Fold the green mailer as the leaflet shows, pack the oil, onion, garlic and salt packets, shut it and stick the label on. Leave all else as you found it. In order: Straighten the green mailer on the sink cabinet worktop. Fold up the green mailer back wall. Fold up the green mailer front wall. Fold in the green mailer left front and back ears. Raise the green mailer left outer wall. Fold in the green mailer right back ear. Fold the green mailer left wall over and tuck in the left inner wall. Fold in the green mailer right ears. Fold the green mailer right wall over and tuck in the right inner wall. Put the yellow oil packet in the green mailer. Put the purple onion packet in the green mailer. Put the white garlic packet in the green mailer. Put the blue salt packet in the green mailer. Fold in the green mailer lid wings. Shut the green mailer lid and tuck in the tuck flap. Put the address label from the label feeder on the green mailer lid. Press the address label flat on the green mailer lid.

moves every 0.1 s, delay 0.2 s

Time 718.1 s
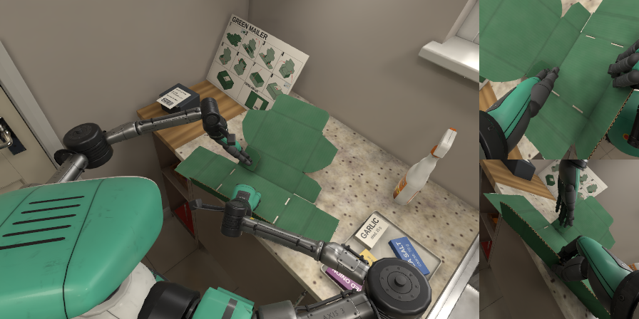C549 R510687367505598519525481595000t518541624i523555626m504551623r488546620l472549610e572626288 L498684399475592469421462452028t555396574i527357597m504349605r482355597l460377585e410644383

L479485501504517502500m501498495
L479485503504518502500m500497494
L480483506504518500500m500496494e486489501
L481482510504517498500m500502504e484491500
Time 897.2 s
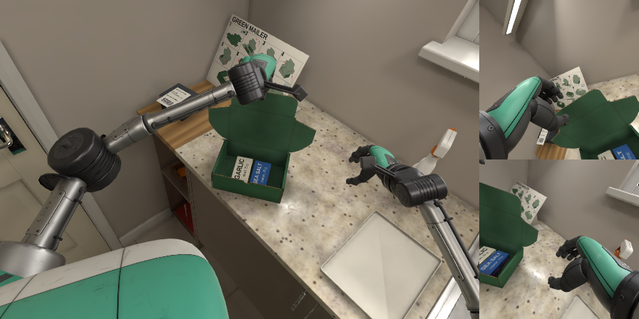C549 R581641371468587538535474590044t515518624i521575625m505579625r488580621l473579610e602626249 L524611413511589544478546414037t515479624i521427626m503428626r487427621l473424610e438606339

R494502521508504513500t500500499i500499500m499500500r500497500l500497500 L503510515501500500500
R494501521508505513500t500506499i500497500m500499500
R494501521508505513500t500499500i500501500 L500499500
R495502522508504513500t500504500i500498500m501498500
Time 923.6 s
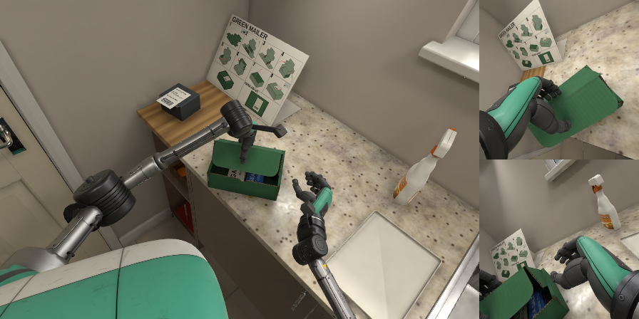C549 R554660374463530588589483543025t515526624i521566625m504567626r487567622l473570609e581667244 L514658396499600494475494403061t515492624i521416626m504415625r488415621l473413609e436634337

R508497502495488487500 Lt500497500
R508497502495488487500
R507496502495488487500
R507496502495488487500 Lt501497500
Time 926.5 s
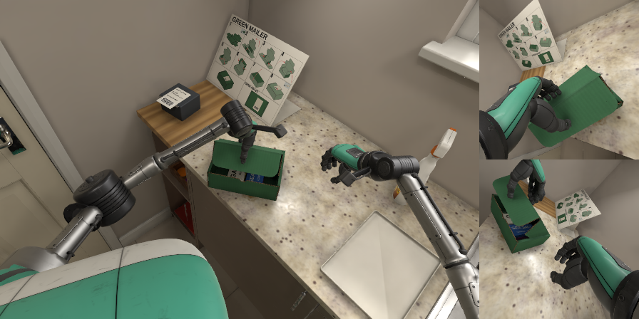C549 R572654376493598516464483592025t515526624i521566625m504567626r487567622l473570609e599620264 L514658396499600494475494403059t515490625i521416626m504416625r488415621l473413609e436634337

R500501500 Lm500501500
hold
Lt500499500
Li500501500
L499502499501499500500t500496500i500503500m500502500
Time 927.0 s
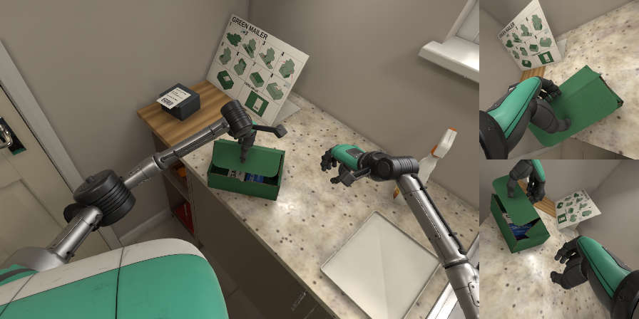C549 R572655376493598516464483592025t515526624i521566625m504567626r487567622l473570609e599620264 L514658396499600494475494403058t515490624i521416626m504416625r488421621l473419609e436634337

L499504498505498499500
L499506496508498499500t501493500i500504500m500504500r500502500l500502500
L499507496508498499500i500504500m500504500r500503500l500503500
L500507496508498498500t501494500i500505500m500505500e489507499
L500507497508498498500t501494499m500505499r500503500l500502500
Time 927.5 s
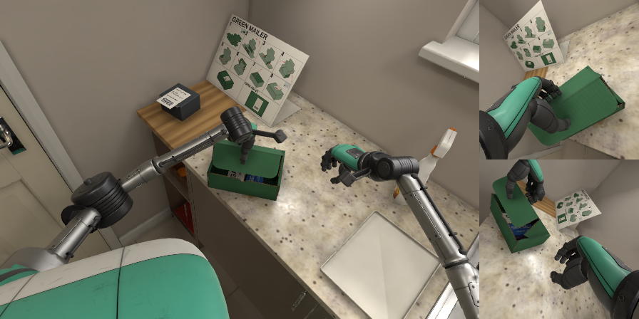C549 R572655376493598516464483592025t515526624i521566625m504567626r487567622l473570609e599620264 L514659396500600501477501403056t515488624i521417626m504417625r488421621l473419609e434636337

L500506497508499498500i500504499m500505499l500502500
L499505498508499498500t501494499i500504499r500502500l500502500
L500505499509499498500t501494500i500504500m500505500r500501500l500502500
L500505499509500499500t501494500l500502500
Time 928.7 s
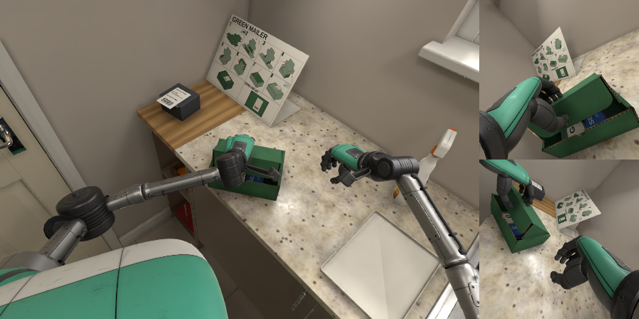C549 R572655376493598516464482592025t515526624i521566625m504567626r487567622l473570609e599620264 L514665395508593537481538409040t515480624i521426625m504425625r488426621l472427609e424646334

L499511496509500498500
L499511496509500498500t500500501i500500499
L499512496507500499500
L500512496505500499500e496504497
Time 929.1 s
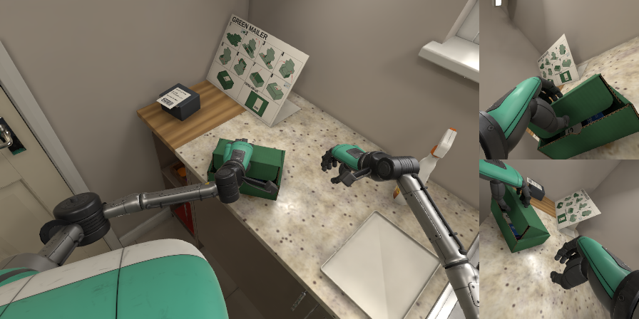C549 R572655376493598516464483592025t515526624i521566625m504567626r487567622l473570609e599620265 L514668394510587549482550415042t515482624i521425626m504425625r488426621l472428609e421649332

L500509497504500499500
Lm500501500
Lt500498499
hold
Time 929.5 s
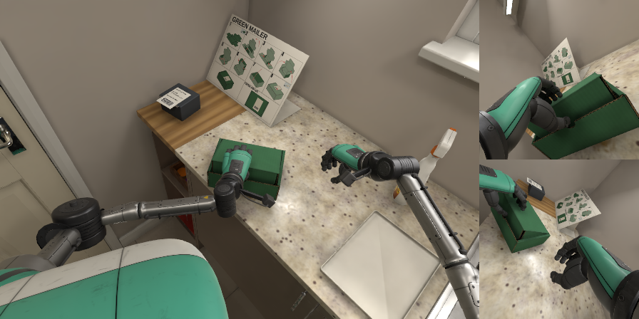C549 R572655376493598516464482592025t515526624i521566625m504567626r487567622l473570609e599620265 L513672392512582556483557420045t515485625i521424625m504424625r488426621l472428609e419652331

Li500500501
hold
hold
hold
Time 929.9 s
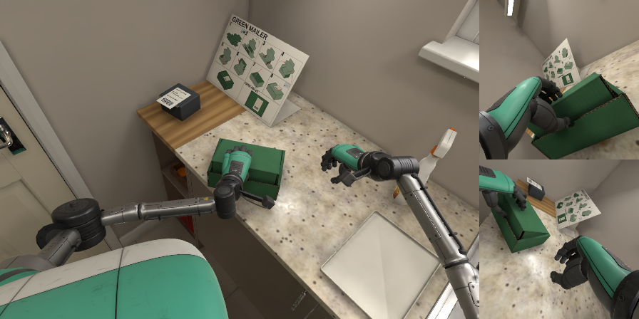C549 R572655376493598516464483592025t515526624i521566625m504567626r487567622l473570609e599620265 L513673392512582556483557420046t515485624i521424625m504424625r488426621l472428609e419652331

L499502497496500501500t500499500m500501500
L498503494492501501500t500499500m500501500
L498502494491501501500t500501500i500499500m500500499r500499500l500499500
L498502494491500502500t500502500i500499500m500499500r500498500l500498500
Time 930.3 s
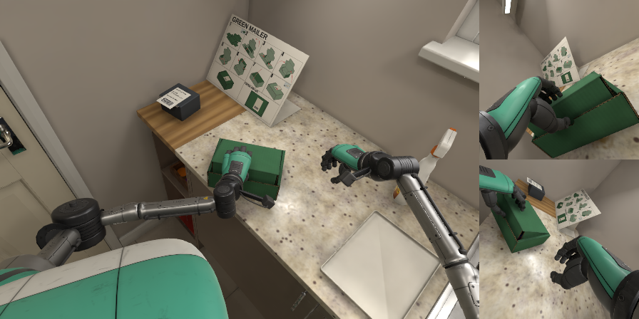C549 R572655376493598516464483592025t515526624i521566625m504567626r487567622l473570609e599620265 L513673391511585552482553417047t515485624i521423626m504423626r488426621l472428609e419651331

L499501494491500502500t500504500i500498500m500499500r500497500l500497500
L499500495491500502500t500504500i500498500m500499500r500497500l500496500
L499501495491500502500t500508500i500491499m500493499r500489500l500487500
L500501495491500501500t500509500i500487499m500489499r500486500l500483499
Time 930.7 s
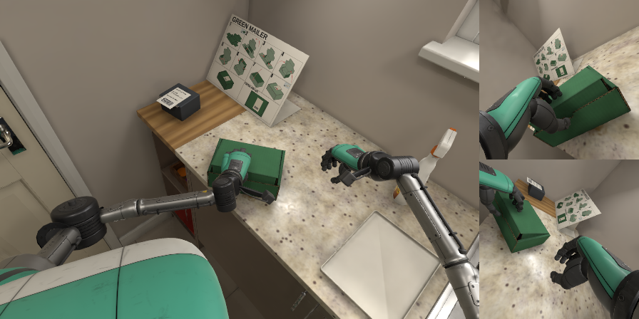C549 R572655376493598516464483592025t515526624i521566625m504567626r487567622l473570609e599620265 L512674389509591541480542412053t515488624i521420626m504419626r488423621l472425609e419651331

L500501496490500501500i499488499m500489499
L499501497490500502500i500495500
L499502497491500502500i500501500m501497500
L499504496491500502500i500504500
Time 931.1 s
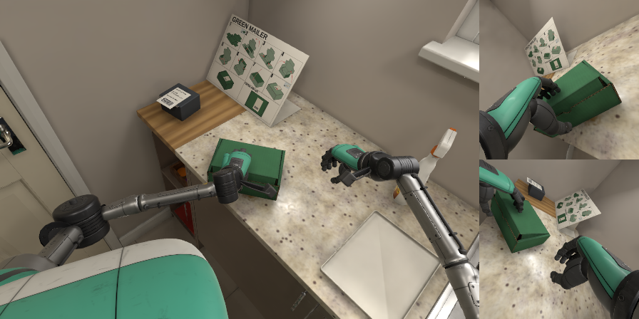C549 R572655376493598516464483592025t515526624i521566625m504567626r487567622l473570609e599620265 L512674386506596528479529407075t515497624i521406625m504406624r488410622l472408608e421650332

L499506497491500502500m501502501
L500507497492500501500i500504501m500504501e503497502
L500507498i500504501m500505501
L499507499m500506501
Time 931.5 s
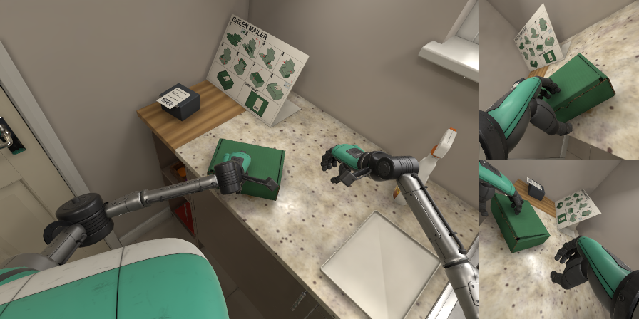C549 R572655376493598516464483592025t515526624i521566625m504567626r487567622l473570609e599620265 L511676384503599516479516404077t515498624i521408625m505403625r488409621l472408608e423649332

L499508499m500506500
L500507500i499500500m500506500
L500506500i500499500
Li500498500m500506501
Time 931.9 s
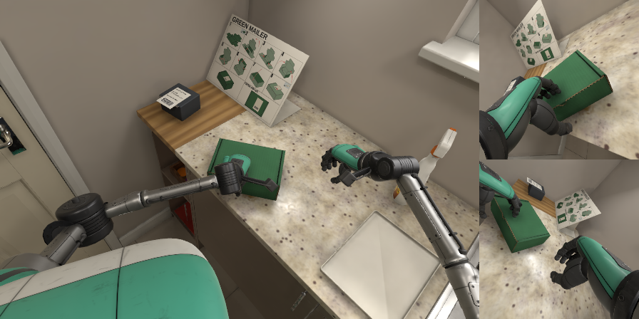C549 R572655376493598516464482592025t515526624i521566625m504567626r487567622l473570609e599620265 L512678384504599515479515403073t515498624i521411626m504406625r488409621l472408608e423649332

Lm500507501
L499506500498500501500
L499504500t500496500i500501499m500505500r500503500l500503501
L499495499t500491500i500508500m500509500r500509500l500508501
L498485499499500500500t500487500i500512500m500512500r500512500l500512501
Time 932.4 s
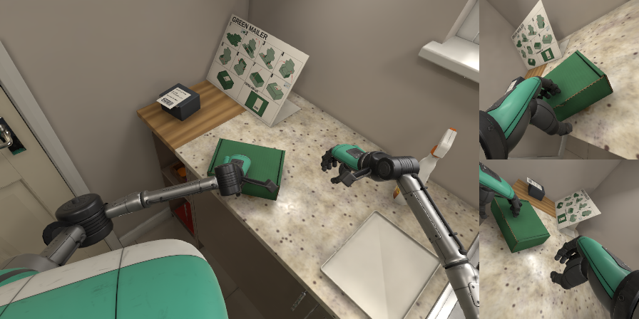C549 R572655376493598516464482592025t515526624i521566625m504567626r487567622l473570609e599620265 L512678384503599515479516404074t515498624i521410626m504407625r488409621l472408608e422649332

L490477499505502498500t500488500i500513500m500512500r500512500l500512500
L480478497510504497500t500489500i500512500m500512500r500512500l500511500
L474482496514505495500t500490500i500507500m500512500r500505500l500504500
L473485497515506495500i500505500m500505500r500505500l500505500
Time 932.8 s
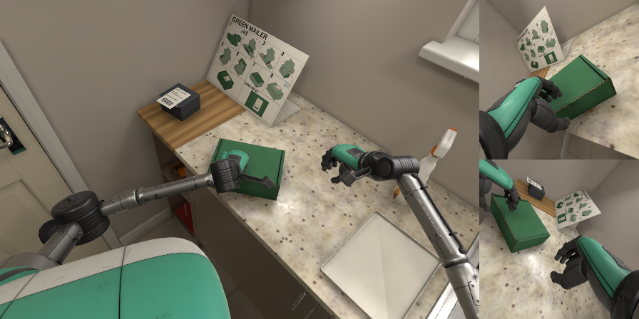C549 R572655377493598516464483592025t515526624i521566625m504567626r487567622l473570609e599620265 L507671383506597522476522406043t515482624i521425625m504422625r488425622l472424609e416648332

L472488497515506495500t500498500i500504500m500505500r500503500e456498487
L473488496515506495500t500501500i500501500m500501500r500503500e456496484
R500500500 L473489496515506495500t501493498i500505499m500503499e457496481
L475489496514506495500t500499500i500501500m500501500e462495480
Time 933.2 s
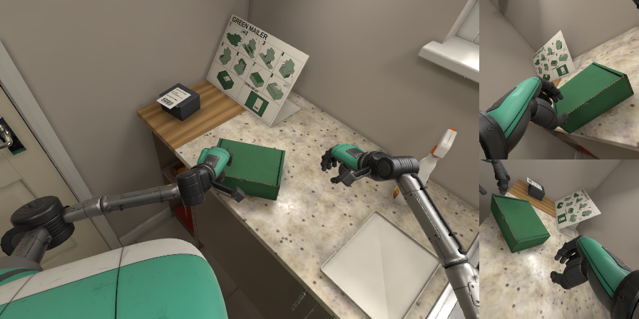C549 R572655376493598516464483592025t515526624i521566625m504567626r487567622l473570609e599620265 L497666383516590540472543414031t515477624i521430625m504430625r488430622l472428609e402648329

L484493497509504497500t500495500i500503500m500501500e477496487
Lt501488497i500506498m500504499
Lt500501500i500499500m499500500
Lm500499501
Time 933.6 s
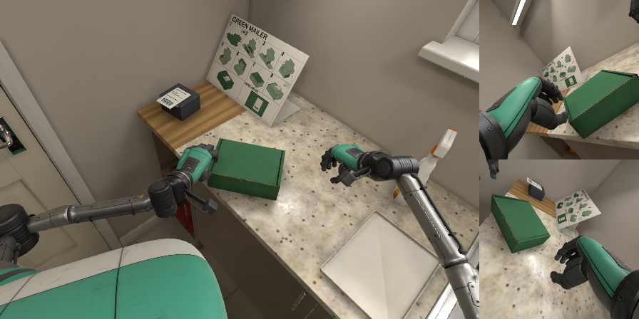C549 R572655376493598516464483592025t515526624i521566625m504567626r487567622l473570609e599620265 L489661382524582553469558425025t515473624i521433625m504431625r488430621l472429609e386646322

Lt499508502m500498501
hold
hold
L499499499
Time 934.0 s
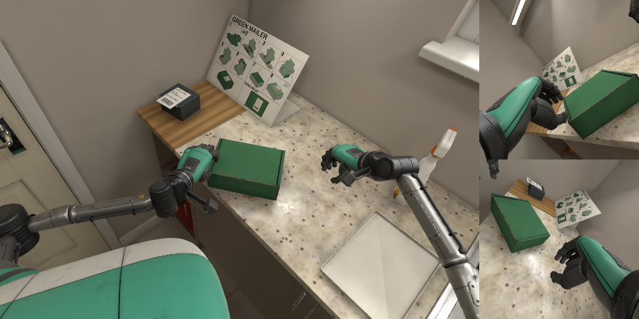C549 R572655376493598516464483592025t515526624i521566625m504567626r487567622l473570609e599620265 L489661382524582552469558424028t515475624i521432625m504431625r488430621l472429609e386646322

hold
hold
hold
B501503497
B505511490
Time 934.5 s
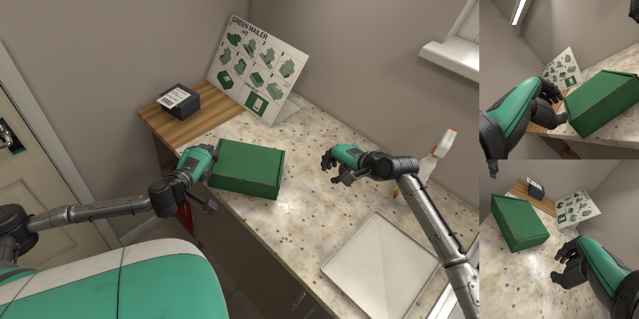C549 R572655376493598516464483592025t515526624i521566625m504567626r487567622l473570609e599620265 L489661382524582552469558424028t515475624i521432625m504431625r488430621l472429609e386646322

B511523480
B517534470
B522544461
B525550455
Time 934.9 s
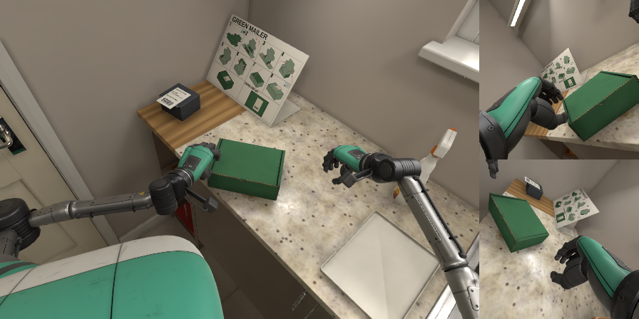C549 R573655376494598517468482593025t515526624i521566625m504567626r487567622l473570609e592620264 L490661385526582552465558426028t515475624i521432625m504431625r488430621l472429609e383646334

B527554451
L501500500 B528555450
B527553451
B524548456
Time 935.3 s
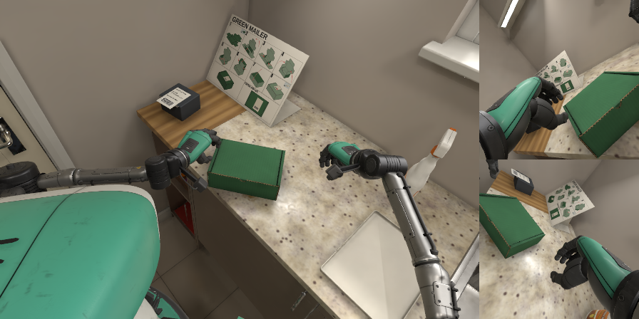C549 R570655379496598517479483596025t515526624i521566625m504567626r487567622l473570609e579620265 L489661399532582548457558430028t515475624i521432625m504431625r488430621l472429609e378646356

B520541463
B516532471
B510521481
B504509492
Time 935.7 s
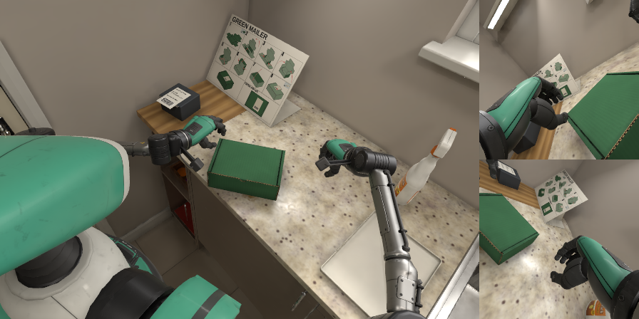C549 R570655382499599517492483598025t515526624i521566625m504567626r487567622l473570609e563620267 L492662412538582543448557437028t515475624i521432625m504431625r488430621l472429609e377646384

hold
hold
hold
hold
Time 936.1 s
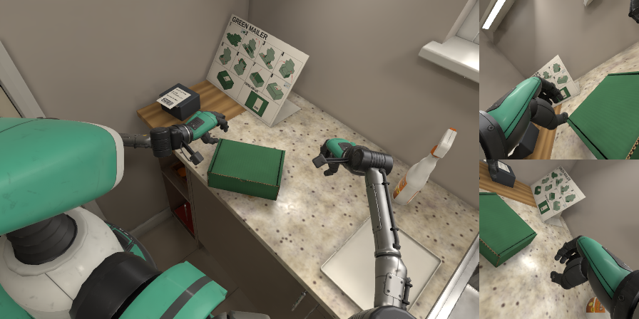C549 R570655383499598517496483598025t515526624i521566625m504567626r487567622l473570609e560620268 L494662415540582541446557439028t515475624i521432625m504431625r488430621l472429609e377646391

hold
hold
hold
hold
